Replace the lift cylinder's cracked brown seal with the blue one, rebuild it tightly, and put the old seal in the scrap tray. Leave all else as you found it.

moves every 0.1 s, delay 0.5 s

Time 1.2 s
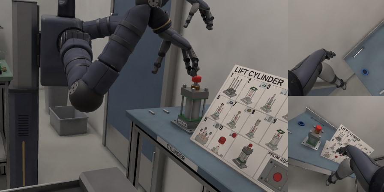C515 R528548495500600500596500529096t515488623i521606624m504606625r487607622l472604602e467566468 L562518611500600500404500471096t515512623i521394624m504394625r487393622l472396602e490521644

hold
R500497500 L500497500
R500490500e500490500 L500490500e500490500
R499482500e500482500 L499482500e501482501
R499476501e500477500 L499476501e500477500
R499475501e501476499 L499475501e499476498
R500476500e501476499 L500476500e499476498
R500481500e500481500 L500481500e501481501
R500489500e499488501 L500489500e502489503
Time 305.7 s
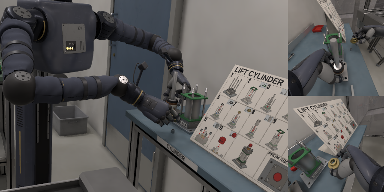C515 R534594519558561553567500426023t515520624i515572626m506545563r490543556l478541551e422565468 L539592568466587464427500568035t515489625i515422625m506456574r490460566l478461560e519547681

Lt500495499
Lt500495500
Lt500495500
Lt500498500i500503500
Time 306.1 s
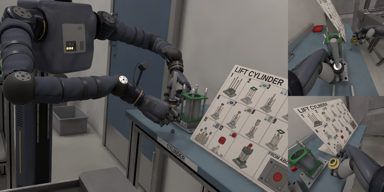C515 R534594519558561553567500426023t514520624i516572625m506545563r490543556l478541551e422565468 L539592568466587464427500568032t515486625i515423625m506456574r490460566l478461560e519547681

Lt501495499i501508499m500500498r500500498l501500498
Lt500494499i501509499m500500497r500500497
Lt501493499i501509499m500500497l501500497
Rt503513498 Lt500492499m500500497r500500497
Lm500500497r500500497l500500498
Lm500500497l500500498
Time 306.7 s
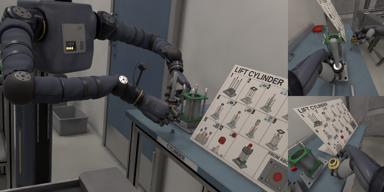C515 R534594519558561553567500426023t514520624i516572625m506545563r490543556l478541551e422565468 L539592568466587464427500568027t515481625i515422626m506456574r490460566l478461560e519547681

Lm500500497r500500497l500500498
L500498500
L500492500m500500497r499499498l500499498
L500484500
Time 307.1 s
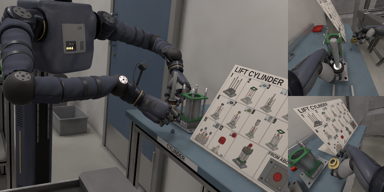C515 R534594519558561553567500426023t515520624i516572625m506545563r490543556l478541551e422565468 L539592568466587464427500568026t515481625i515424625m506456570r491460562l479461557e519547681

L499476500
L499471500t501492499m500499499r500499499l500499499
L500469501
L500469501
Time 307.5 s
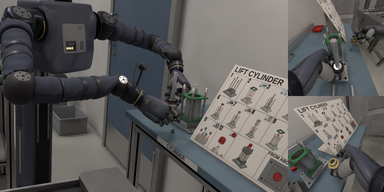C515 R534594519558561553567500426024t515520625i516572625m506545563r490543556l478541551e422565468 L539591568466587464427500568026t515481625i515424625m506456567r491460559l479461554e519547681

L500470500
L500469499
L499469500
L500469500e504491498
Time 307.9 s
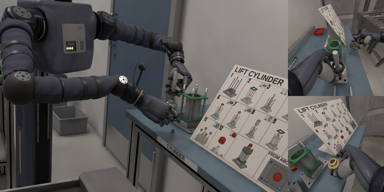C515 R534594519558561553567500426024t515520625i516572625m506545563r490543556l478541551e422565468 L539579568466587464427500568027t515481625i515424625m506455565r490459558l478459553e519544681

L500469501
L502471506
L508485523
L514499540
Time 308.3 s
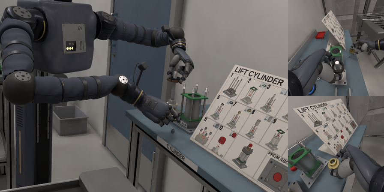C515 R534594519558561553567500426024t515520625i516572625m506545563r490543556l478541551e422565468 L539566568466587464427500568027t515481625i515424625m506455564r490459558l478459553e521541680

L516507548
L516512547
L513525537
L509538525
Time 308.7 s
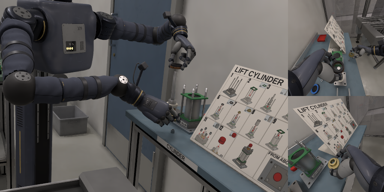C515 R534594518558561553567500426024t515520625i516572625m506545563r490543556l478541551e422565468 L539555570466587464427500568027t515481625i515424625m506455564r490459558l478459553e522538679

L505547513
L502551505
L500552501
L500552500
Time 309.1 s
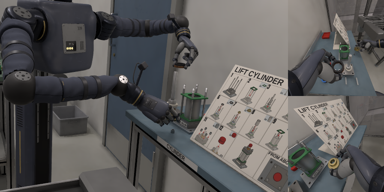C515 R534594519558561553567500426024t515520625i516572625m506545563r490543556l478541551e422565468 L546561592466587463427500568027t515481625i515424625m506455564r490459558l478459553e506529696

L499552499
L500549500
L500536500
L499522500
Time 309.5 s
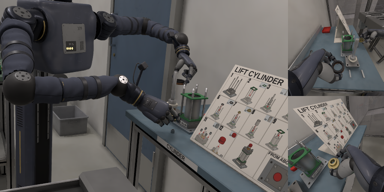C515 R534594519558561553567500426024t515520625i516572625m506545563r490543556l478541551e422565468 L547583595466587464427500568027t515481625i515424625m506455564r490459558l478459553e505529697

L499511501
L499506500
hold
L500501500
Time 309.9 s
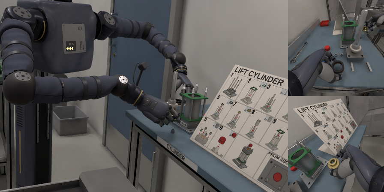C515 R534594519558561553567500426024t515520625i516572625m506545563r490543556l478541551e422565468 L547602595466587464427500568027t515481625i515424625m506455564r490459558l478459553e507534695

hold
hold
Lt500494499i500505499r500499500
Lt500498500i500502500
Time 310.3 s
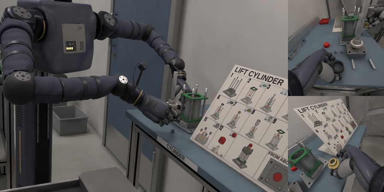C515 R534594519558561553567500426024t515520625i516572625m506545563r490543556l478541551e422565468 L547606595466587464427500568027t515481625i515424625m506455564r490459558l478459553e508537694

Lt500501500i500499500r500501500
Lt500502500i500498500r500501500
Lt500504500i500497500
L499501500t500505500i500496500
Lt499511500i500491500m500501504r500500502l501502502
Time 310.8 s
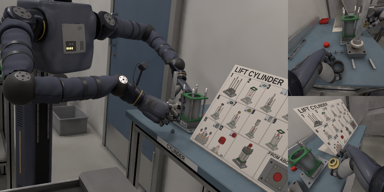C515 R534594519558561553567500426024t515520625i516572625m506545563r490543556l478541551e422565468 L547606595466587464427500568027t516482625i515424625m506455564r490458558l478459553e508537694

Lt499511500i500490500m500500506r500502503l501502503
Lt498510500i500491500m500500506r500501506l500501503
Lt498507499i500496499m500500505l500500502
L500499500t498503500i500502500m500501504r500499505l500500504
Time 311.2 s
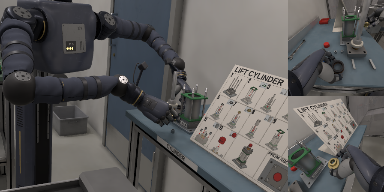C515 R534594519558561553567500426024t515520625i516572625m506545563r490543556l478541551e422565468 L547606595466587464427500568030t516483625i515421625m506455564r490459558l478459552e508537694

L500490500t499496500i500504501
L502480501t500490500i501508501m500500498r500499499l501500500
L512479502i500506500m500500497r500500497l501500497
L525484503t500502500i500499499m500500501r500500501l500500501
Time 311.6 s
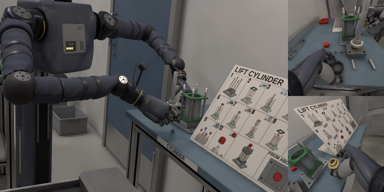C515 R534594518558561553567500426024t515520625i516572625m506545563r490543556l478541551e421565468 L547606595466587464427500568044t516492625i515411625m506456571r490460562l479461556e509537694

L535492504r500500502l500500502
L540498505i500497500l500500502
L534502504t500502500l500500501e511509488
L524504503
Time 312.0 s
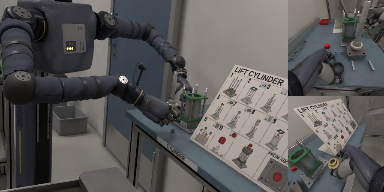C515 R534594519558561553567500426024t515520625i516572625m506545563r490543556l478541551e422565468 L547602595466587464427500568039t515490625i515415626m506456573r490459565l479461558e508535694

L512505502
L503506501
hold
hold
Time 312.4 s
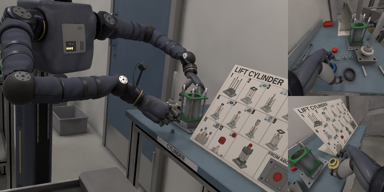C515 R534594519558561553567500426024t515520625i516572625m506545563r490543556l478541551e422565468 L561598597466587464427500568041t515491625i515415625m506457574r490459566l479461559e511538691

hold
hold
hold
L501506501
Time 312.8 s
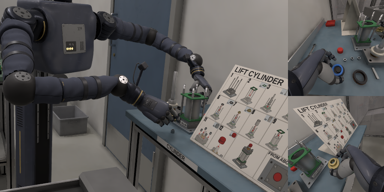C515 R534594519558561553567500426024t515520625i516572625m506545563r490543556l478541551e422565468 L568600598466587464427500568041t515492625i515415626m506457574r490459566l479461559e513540689

L502511502
L501512501
L501509500
L500507500
L499505500
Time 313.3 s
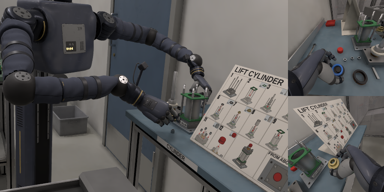C515 R534594519558561553567500426024t515520625i516572625m506545563r490543556l478541551e422565468 L568601599466587464427500568041t515492625i515415626m506457574r490459566l479461559e513540689

hold
hold
Lt500496500i500505500
hold
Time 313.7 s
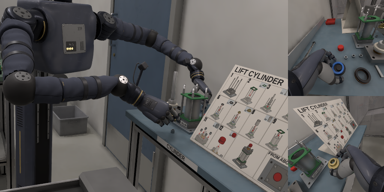C515 R534594519558561553567500426024t515520625i516572625m506545563r490543556l478541551e422565468 L568606599466587464427500568041t515492625i515415626m506457574r490459566l479461559e514542688

hold
Li500505500
Lt500496500i500505500
Lt499496500i500505500
Lt499496500i500505500
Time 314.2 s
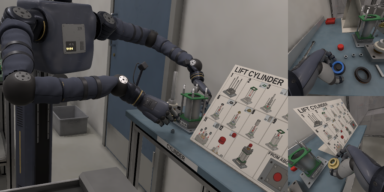C515 R534594519558561553567500426024t515520625i516572625m506545563r490543556l478541551e422565468 L568606599466587464427500568040t515492625i515417626m506457574r490459566l479461559e514543688

Lt499496500i500505500
Lt499496500i499501500
Lt500495500
hold
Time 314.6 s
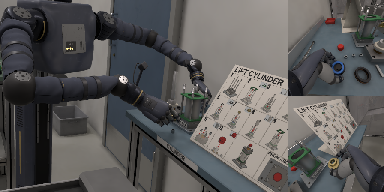C515 R534594519558561553567500426024t515520625i516572625m506545563r490543556l478541551e422565468 L568606599466587464427500568034t516489625i515423626m506457574r490459566l479461559e514543688

Lt499495500
Lt499495500
Li501506499
Lt500493499i501510499m500500497r500500497l500500498
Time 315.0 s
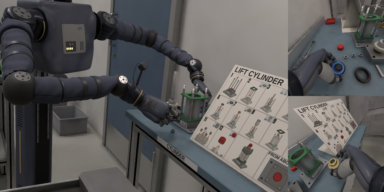C515 R534594519558561553567500426024t515520625i516572625m506545563r490543556l478541551e422565468 L568606599466587464427500568030t516485625i515424626m506457574r490459566l479461559e514543688

Ll501500497
Lt500492499m500500497
Lt500491499i501509499m500500497r500500497l501499498
L500501500m500500497l500500498
Lm500500497r500500497l500500498
Lm500500497r499500497l500500498
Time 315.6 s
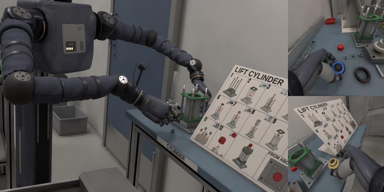C515 R534594519558561553567500426024t515520625i516572625m506545563r490543556l478541551e422565468 L568606599466587464427500568028t516483625i515425626m506456572r490459564l478461558e514543688

L500496500
L500487500m500499497r500499498l500499498
L500473500t500493499i500508499
L499460500t500495499i500506499m500499500r500499500l500499500
L500451500m500500502
L500449500r500500502l500500502
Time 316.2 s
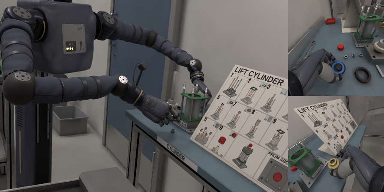C515 R534594519558561553567500426024t515520625i516572625m506545563r490543556l478541551e422565468 L568606599466587464427500568027t516483625i515426626m506456567r490459560l479460554e514543688

L500450500t500494499m500501502
L500450500
L497451497t501492499
L492453493i501507499m500500499r500500499l501500499
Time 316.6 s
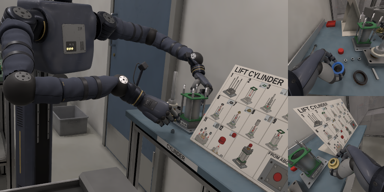C515 R534594519558561553567500426024t515520625i516572625m506545563r490543556l478541551e422565468 L568596599466587464427500568028t515484625i515426626m506455565r490459558l479459553e513539689

L484463484t501491499
L474476474i501508498m500499498r499499498
L467488468l500500499
L464494466
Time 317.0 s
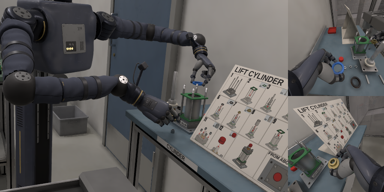C515 R534594519558561553567500426024t515520625i516572625m506545563r490543556l478541551e422565468 L568574599466587464427500568028t515484624i515426626m506456567r490459560l478459554e512534691

L464496465m500500499e510501489
L464497465e513503483
L468497469e513505482
L473498474
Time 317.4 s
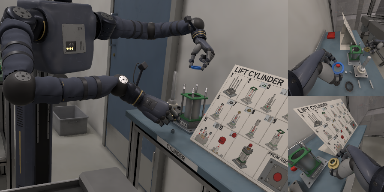C515 R534594519558561553567500426024t515520625i516572625m506545563r490543556l478541551e422565468 L560557590466587464427500568028t516483624i515426625m506456566r490458559l479459553e515534688

L482500483
L491504492
L497504498
hold
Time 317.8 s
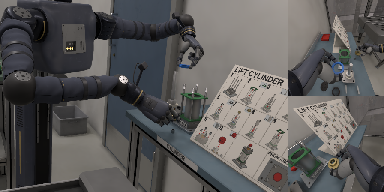C515 R534594519558561553567500426024t515520625i516572625m506545563r490543556l478541551e422565468 L547556576466587464427500568028t516483624i515426625m506455565r490458558l478459553e519535684

hold
hold
hold
hold
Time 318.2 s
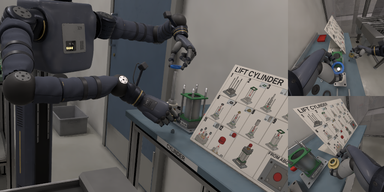C515 R534594518558561553567500426024t515520625i516572625m506545563r490543556l478541551e421564468 L539556568466587464427500568028t516483624i515426625m506455565r490458558l478459553e522537679

L500504499
L500510498
L499515498
L499519499
L500527500
L500534501
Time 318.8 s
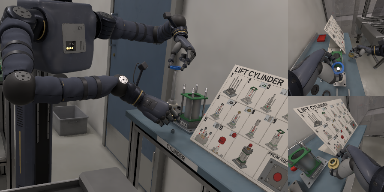C515 R534594519558561553567500426024t515520625i516572625m506545563r490543556l478541551e421564468 L539557568466587464427500568028t516483624i515426625m506455565r490458558l478459553e522537679

L500538501
L500537500
L500531500
L499523500
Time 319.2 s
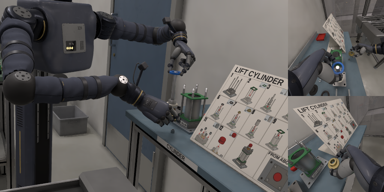C515 R534594519558561553567500426024t515520625i516572625m506545563r490543556l478541551e421564468 L539564567466587464427500568028t516483624i515426625m506455565r490458558l478459553e521539680

L499515500
L500508500
L500503500
hold
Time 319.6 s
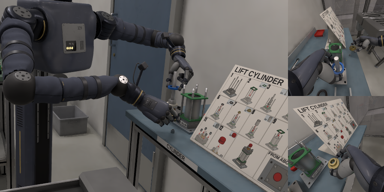C515 R534594519558561553567500426024t515520625i516572625m506545563r490543556l478541551e421564468 L539580567466587464427500568028t516483624i515426625m506455565r490458558l478459553e520543681

hold
hold
hold
L500502500
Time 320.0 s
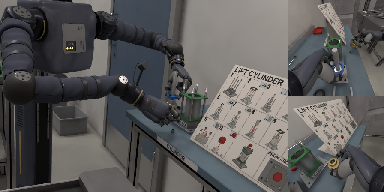C515 R534594519558561553567500426024t515520625i516572625m506545563r490543556l478541551e421564468 L539586567466587464427500568028t516483624i515426625m506455565r490458558l478459553e519545681

L500505500
L500506501
L500506501
L500506500
L499506500
L499507500
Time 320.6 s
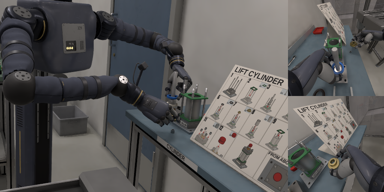C515 R534594519558561553567500426024t515520625i516572625m506545563r490543556l478541551e421564468 L539586567466587464427500568028t516483624i515426625m506455565r490458558l478459553e519545681

L500506500
L500505500
L500503500t502491499i500508499r500500499l500499499
hold
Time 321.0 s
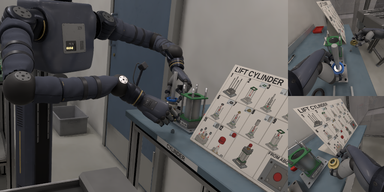C515 R534594519558561553567500426024t515520625i516572625m506545563r490543556l478541551e421564468 L539589567466587464427500568028t516483624i515426625m506455565r490458558l478459553e519546681

hold
hold
hold
Lt500496500i501504500
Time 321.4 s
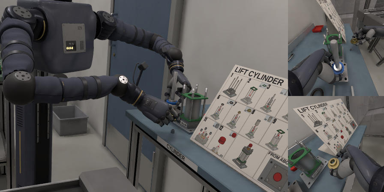C515 R534594519558561553567500426024t515520625i516572625m506545563r490543556l478541551e421564468 L539592567466587464427500568028t516483624i515426625m506455565r490458558l478459553e519546680

Lt499500500i501500500
Lt500502500i500499500
Lt500503500i499497500
Lt500504500i499496500
L499500500t500507500i500491500m500501502r500500502l500500501
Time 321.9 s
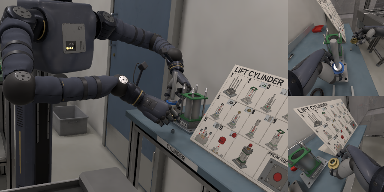C515 R534594519558561553567500426024t515520625i516572625m506545563r490543556l478541551e421564468 L539592567466587464427500568028t517483624i514426625m506455565r490458557l478458552e519546680

Lt499505500m500501505l500502504
Lm500501507r500502506l500501503
Lt499501500m500500506r500501505l501502505
Lm500500504r500500504l501501504
L501495502r500500502l501501503
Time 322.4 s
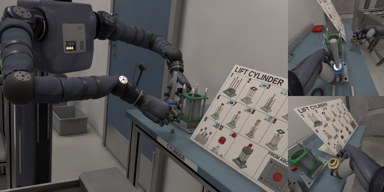C515 R534594519558561553567500426024t515520625i516572625m506545563r490543556l478541551e421564468 L539592567466587464427500568033t517487624i514423625m506455565r490458557l478458552e519546680

L502487506m500500502r500500502
L505485516
L510493530i501499500r500500501l500500501
L513499539
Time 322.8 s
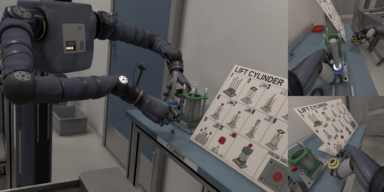C515 R534594519558561553567500426024t515520625i516572625m506545563r490543556l478541551e421564468 L539592567466587464427500568041t516492624i514415625m506457572r490459563l478461557e519546680

L515501542
L514504540
L513509537
L509516527
